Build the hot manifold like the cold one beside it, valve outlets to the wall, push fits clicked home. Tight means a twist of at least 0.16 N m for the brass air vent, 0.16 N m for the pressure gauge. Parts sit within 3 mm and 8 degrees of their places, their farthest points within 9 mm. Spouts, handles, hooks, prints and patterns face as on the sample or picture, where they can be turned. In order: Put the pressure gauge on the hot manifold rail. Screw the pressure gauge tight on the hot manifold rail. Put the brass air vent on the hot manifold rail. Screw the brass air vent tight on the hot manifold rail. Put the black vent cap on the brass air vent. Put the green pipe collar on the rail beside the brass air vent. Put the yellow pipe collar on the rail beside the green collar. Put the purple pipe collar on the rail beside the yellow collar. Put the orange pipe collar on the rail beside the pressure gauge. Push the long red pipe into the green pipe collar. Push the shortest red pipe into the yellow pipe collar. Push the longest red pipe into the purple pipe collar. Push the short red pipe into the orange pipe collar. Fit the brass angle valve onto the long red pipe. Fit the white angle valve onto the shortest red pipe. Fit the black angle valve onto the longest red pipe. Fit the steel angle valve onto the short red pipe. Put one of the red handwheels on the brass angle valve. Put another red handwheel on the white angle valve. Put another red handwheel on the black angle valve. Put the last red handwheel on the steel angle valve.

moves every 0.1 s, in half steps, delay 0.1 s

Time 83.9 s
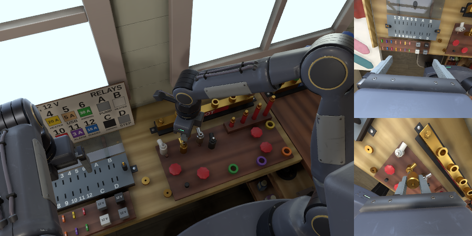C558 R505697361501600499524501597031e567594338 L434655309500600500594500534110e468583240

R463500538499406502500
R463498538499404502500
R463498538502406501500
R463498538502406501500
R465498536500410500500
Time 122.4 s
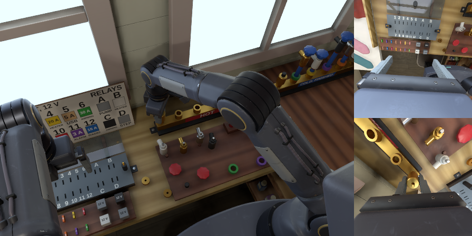C558 R485705381500600500471500404031e532610329 L434655309500600500594500534110e468583240

R503500499500504500513
hold
hold
hold
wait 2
R503494499
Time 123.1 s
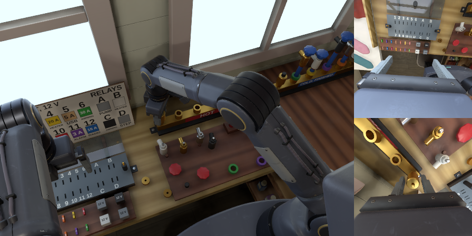C558 R485706381500600500470500405044e532610329 L434655309500600500594500534110e468583240

R503480499
R503460499
R503434497500496500500
R506420489500486500500e529466489
R516448463499464502500
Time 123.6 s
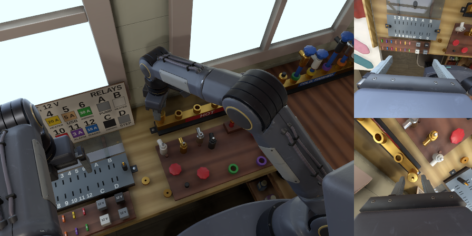C558 R486695380500600500472500404044e534607328 L434655309500600500594500534110e468583240

R527490437500444500500
R530516424500430500500
R531528422500422500500
R533534422500416500500
R532534424500412500500
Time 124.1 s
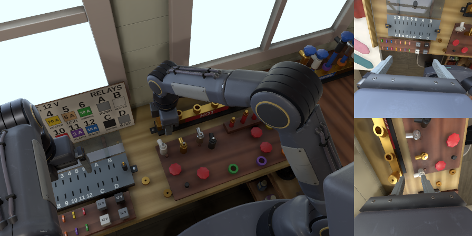C558 R492696363500600500530500405044e544596322 L434655309500600500594500534110e468583240

R532534424500410500500
R532534424500410500500
R532534424498412499500
R529532426498414499500
R531532426500414500500
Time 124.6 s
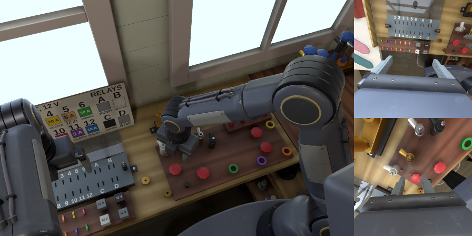C558 R500705343500600500590500457044e551592321 L434655309500600500594500534110e468583240

R530532430500418500500
R524532439498424499500
R520530452498432499500
R514524469500452500500
R509518482500474500500
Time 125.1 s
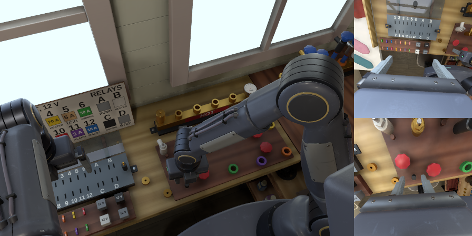C558 R506714328500600500597500526044e552592322 L434655309500600500594500534110e468583240

R505510491500490500500
R503504497499496502500
hold
R503500499500500500500
hold
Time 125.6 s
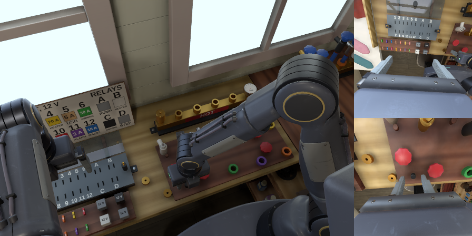C558 R507716326500600500594500534044e551592323 L434655309500600500594500534110e468583240

hold
hold
R503508499500500500494
R503518497
R503522499
R503518499500500500494
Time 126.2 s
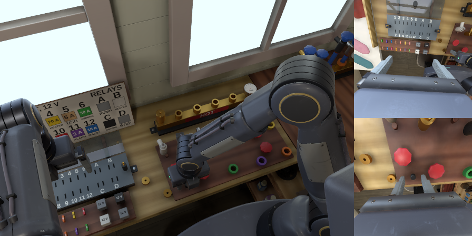C558 R507718326500600500594500534042e549594323 L434655309500600500594500534110e468583240

R503510499500500500494
R503502499499500502496
hold
hold
hold
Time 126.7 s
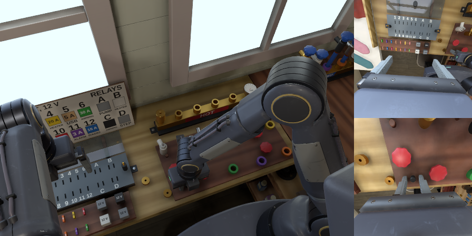C558 R507721326500600499594500534032e547595324 L434655309500600500594500534110e468583240

hold
R503500499502500501475
hold
hold
hold
R502490501
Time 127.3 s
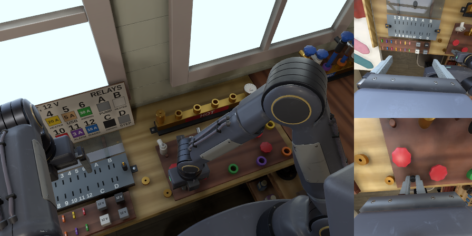C558 R507721326500600500594500534014e547595323 L434655309500600500594500534110e468583240

R502474501e519490505
R495458513e533488510
R485450541
R476448566
R471452581
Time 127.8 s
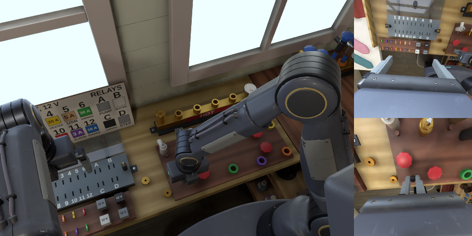C558 R505713330500600500594500534014e553593325 L434655309500600500594500534110e468583240

R468458588
R468462588
R468462586
R468460588
R468460588
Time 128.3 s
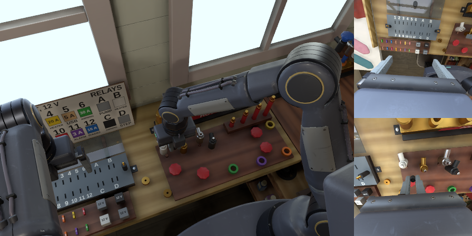C558 R496702353500600500594500534014e556596333 L434655309500600500594500534110e468583240

R467460590
R471466581500500500500
R475474570
R479486556
R489498536
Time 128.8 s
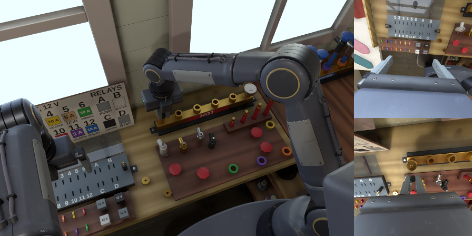C558 R488693375500600499594500534014e551604341 L434655309500600500594500534110e468583240

R496504518
hold
R502500501
hold
hold
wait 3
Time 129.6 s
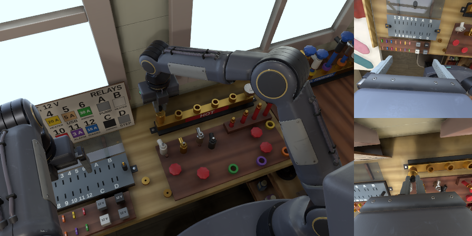C558 R486693381500600500594500534014e549607343 L434655309500600500594500534110e468583240

R501506496
R501514496
R503518497
R503518499
R503522497
R503524497499500497500
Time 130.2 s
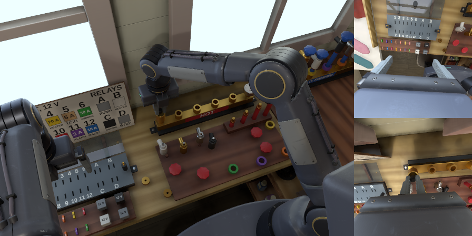C558 R486697380500600500594500534014e548608343 L434655309500600500594500534110e468583240

R503524497
R503528497
R503524497
R503516497498500499500
R503506497500500500500
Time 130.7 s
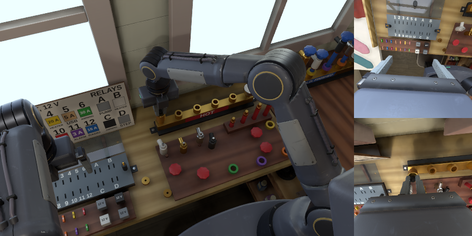C558 R486698380500600500594500534014e548609344 L434655309500600500594500534110e468583240

R503496499
R503494499
hold
hold
hold
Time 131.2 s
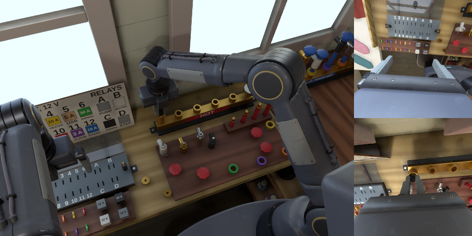C558 R486698380501600500594500534014e548609344 L434655309500600500594500534110e468583240

R501494498500500500534
hold
hold
hold
hold
hold
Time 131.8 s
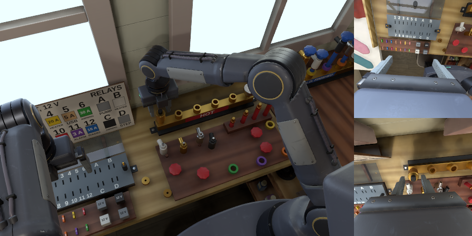C558 R485697380500600500594500534048e548608343 L434655309500600500594500534110e468583240

R504496499
R504482499
R508466495
R530466477
R557474459
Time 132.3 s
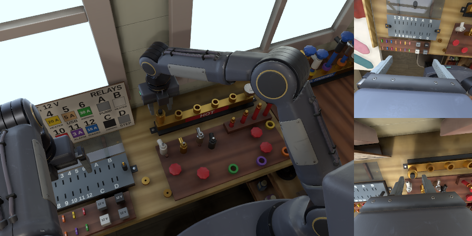C558 R487693379501600500594500534048e549607343 L434655309500600500594500534110e468583240

R577496447
R587516442
R587528442
R588532439
R586532440500500500500
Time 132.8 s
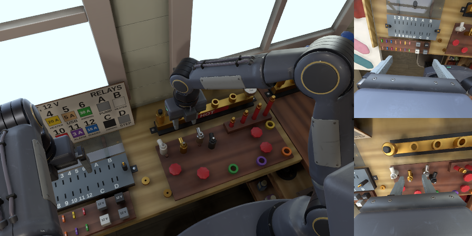C558 R507695365500600500594500534048e564594336 L434655309500600500594500534110e468583240

R588534439
R586534440
R588534440
R585536442
R583540441
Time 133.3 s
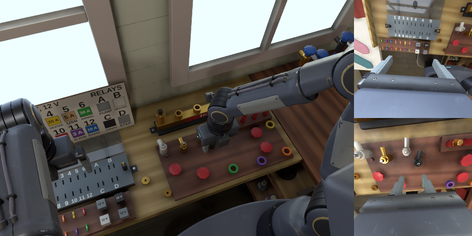C558 R530704350500600500594500534048e577587329 L434655309500600500594500534110e468583240

R572542449
R557542461
R534536476
R515524488
R506514494
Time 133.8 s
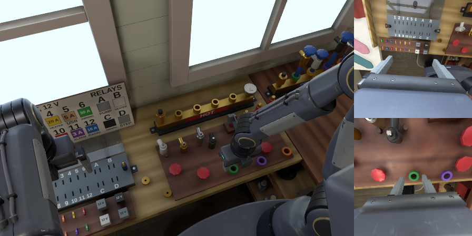C558 R545715340500600500594500534048e578586328 L434655309500600500594500534110e468583240

R505506498
R503502499
hold
hold
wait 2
R501508498
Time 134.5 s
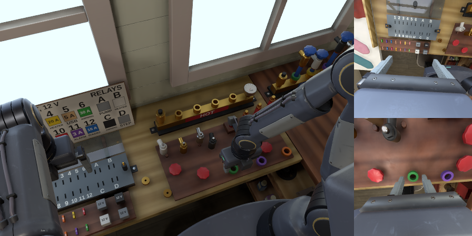C558 R545717339500600500594500534048e576587329 L434655309500600500594500534110e468583240

R501518498
R501520498
R503516499
R503508499
hold
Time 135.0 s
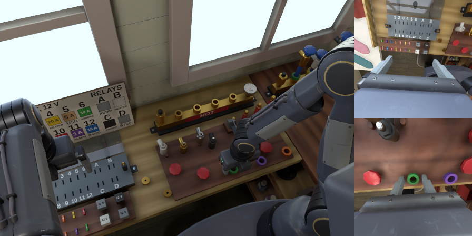C558 R545721339500600500594500534048e572589331 L434655309500600500594500534110e468583240

R501500498
hold
R503500499500500500471
hold
hold
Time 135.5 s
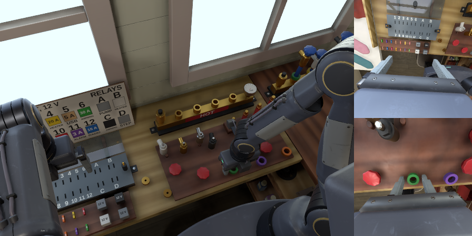C558 R545721339500600500594500534048e572589331 L434655309500600500594500534110e468583240

hold
R500498500
hold
R501496498
R503480499
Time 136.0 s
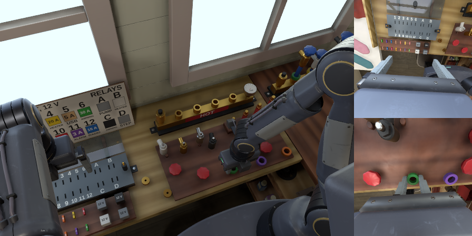C558 R545721340500600500594500534031e572589331 L434655309500600500594500534110e468583240

R500458500e550482484
R490434509
R479420522
R458432546
R437458568
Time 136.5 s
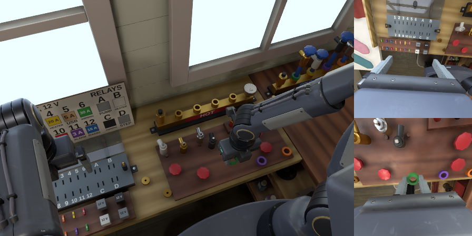C558 R542706343500600500594500534031e584585326 L434655309500600500594500534110e468583240

R426480580
R421490582
R421496582
R426498581
R426498581
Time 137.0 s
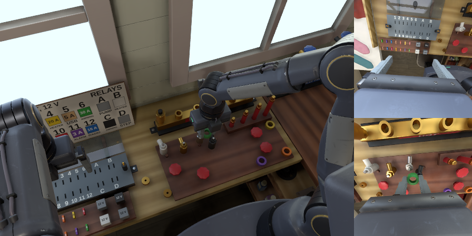C558 R521702364501600499594499534031e574591335 L434655309500600500594500534110e468583240

R426500580
R430504575
R441506562
R462508541
R478510524
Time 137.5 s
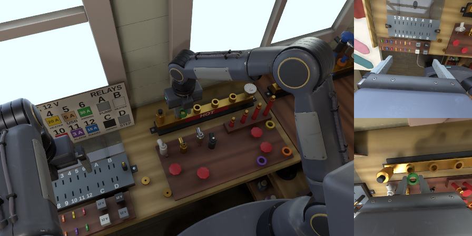C558 R503703383501600499594499534031e560603345 L434655309500600500594500534110e468583240

R491508512
hold
R502500501
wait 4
R503504499
R503510499
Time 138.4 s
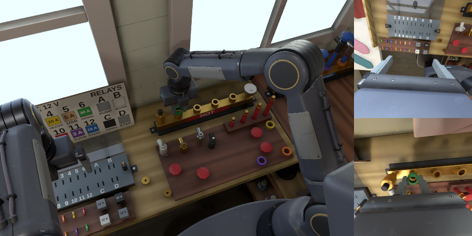C558 R501705386501600500594500534031e557607347 L434655309500600500594500534110e468583240

R503510499
R503508499
hold
hold
R501500498
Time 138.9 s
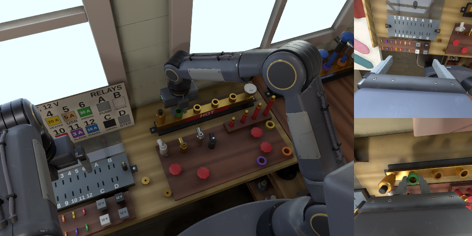C558 R501707386501600500594500534031e556608348 L434655309500600500594500534110e468583240

hold
R501500498499500502513
hold
hold
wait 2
R503498499
